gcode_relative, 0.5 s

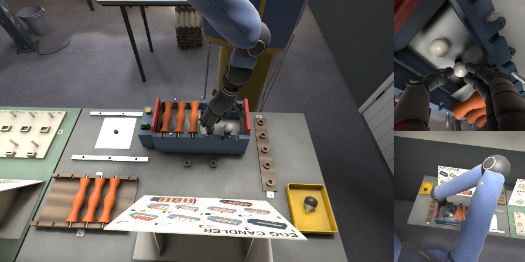R 538 -7 901, 5 -23 -97, 89 -43 15, 23, tips 0 -23 177, 15 22 178, -15 22 178. Base. Camera 1013 112 1570, -52 -20 -83, -34 94 -2

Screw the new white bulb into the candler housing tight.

G91 G1 X0.5 Y-4.6 Z-2.6 A6.3 B5.5 C25.3 S22.2
M100 (base) 0.0 0.2 0.1
